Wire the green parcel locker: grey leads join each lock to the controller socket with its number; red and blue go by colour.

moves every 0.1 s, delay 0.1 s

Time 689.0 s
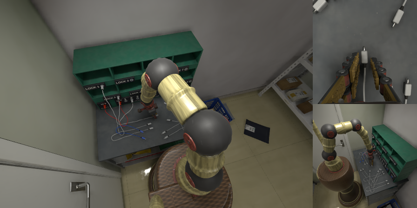C560 R501752367517598506532500405018e509588325

hold
hold
hold
hold
hold
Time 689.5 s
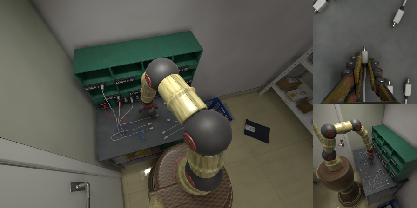C560 R501752367517598506532501405012e509588325

hold
R501497499
R501491499
R501481500500499500500
R501468500500493500500
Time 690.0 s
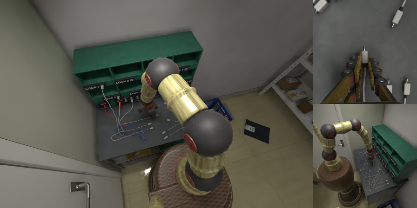C560 R501750367517598507532501405012e510587325

R500459500500485500500
R496456500500477500500
R490460501500471499500
R475474503500467499500
R461490505500466499500
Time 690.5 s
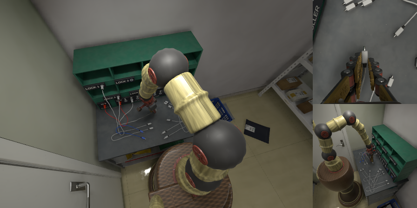C560 R495730369513598514569501427012e512570316

R449502507501465499500
R442505509501463500500
R440507507501462500500
R441506507501462501500
R442506506501463502500
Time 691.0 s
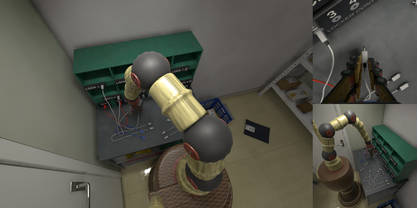C560 R467733372504598521599499484012e499575316

R446505507501466502500
R459505510501474501500
R472502514500483501500
R485500516500492501500
R493498515
